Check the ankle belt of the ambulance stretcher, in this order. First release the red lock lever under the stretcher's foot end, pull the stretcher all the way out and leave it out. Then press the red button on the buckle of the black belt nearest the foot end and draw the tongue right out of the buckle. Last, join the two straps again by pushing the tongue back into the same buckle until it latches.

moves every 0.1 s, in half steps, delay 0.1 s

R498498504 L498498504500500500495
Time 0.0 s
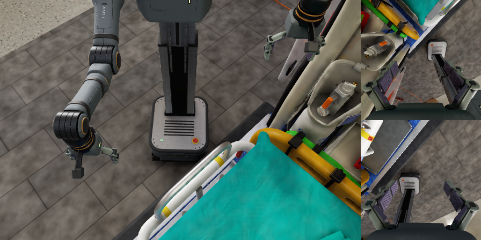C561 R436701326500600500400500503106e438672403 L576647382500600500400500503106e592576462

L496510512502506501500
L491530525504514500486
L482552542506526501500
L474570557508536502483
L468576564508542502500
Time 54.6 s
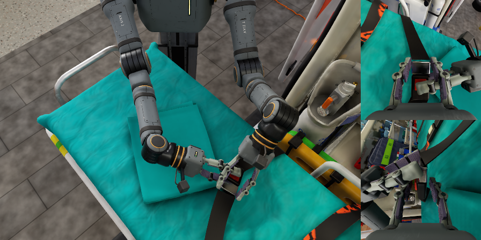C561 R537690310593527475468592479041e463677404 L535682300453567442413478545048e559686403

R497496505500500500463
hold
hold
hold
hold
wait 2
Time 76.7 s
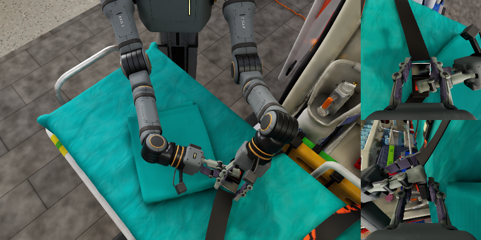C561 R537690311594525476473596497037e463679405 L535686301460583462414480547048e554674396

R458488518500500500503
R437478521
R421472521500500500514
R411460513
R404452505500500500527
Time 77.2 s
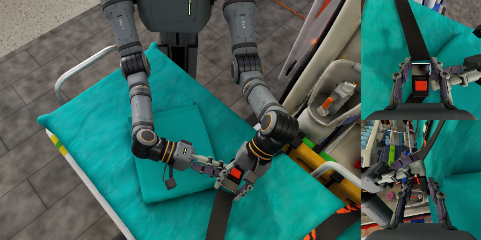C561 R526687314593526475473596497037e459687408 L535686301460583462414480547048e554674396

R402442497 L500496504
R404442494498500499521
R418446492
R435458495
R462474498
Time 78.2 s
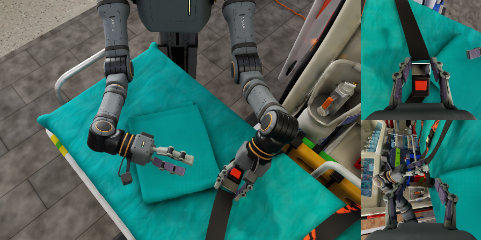C561 R504674312593525475473596497070e447685405 L535686301460583462414480547048e554674396

hold
R500498504
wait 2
R498498504 L503516490499508490500
R498498504 L509536475497516480500
L515554460496524473500
L516560457496524470500
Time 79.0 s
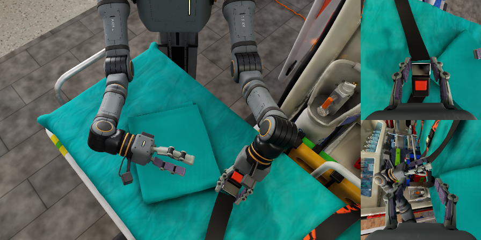C561 R504674312593525475473596497070e447685405 L536691297464586464417488554048e553669395

L514558465495520475500
L511552479495514479500
L506544494
L503536504
L500524509
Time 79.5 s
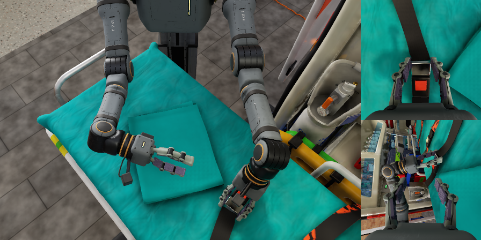C561 R504674312593525475473596497070e447685405 L538702291472589465422500562048e551660392

L498512508500500500500
hold
hold
hold
L500496509500500500522
hold
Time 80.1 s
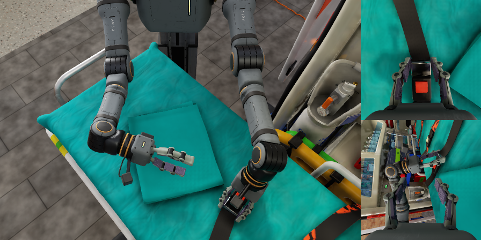C561 R504674312593525475473596497070e447685405 L538704290472589465422500562048e551660392

hold
hold
hold
hold
L499494511
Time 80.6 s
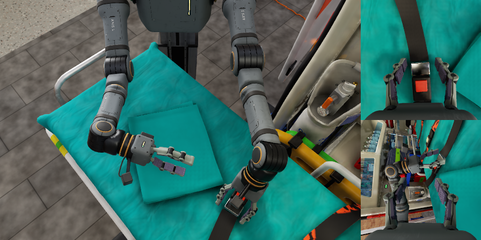C561 R504674312593525475473596497070e447685405 L538704290472589465422499562070e551659392

L504472518
L509448525498500499504
L519416533
L524398540500500500511
L531380544
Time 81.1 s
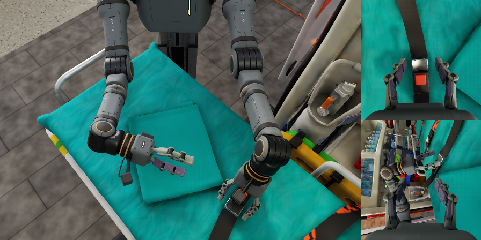C561 R504674312593525475473596497070e447685404 L541693294472589465422500562080e553665394

L533376545502500501505
L528388540
L521410532
L511446522
hold
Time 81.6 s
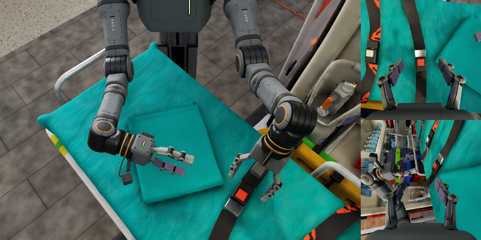C561 R504674312593525475473596497070e447685404 L546673301472589465422500562085e556660393

hold
hold
hold
hold
L500496504
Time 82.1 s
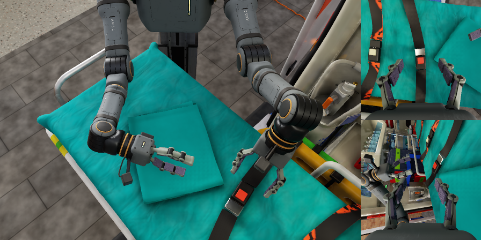C561 R504674312593525475473596497070e447685404 L547671302472589465422499562085e557660393

L500498504
hold
hold
L500498504
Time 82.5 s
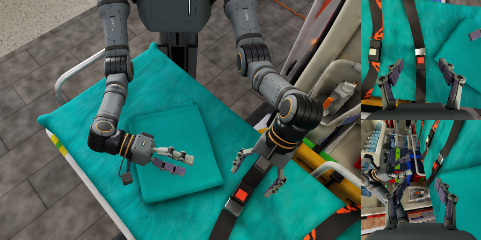C561 R504674312593525475473596497070e447685404 L547671302472589465422499562085e557660393

done
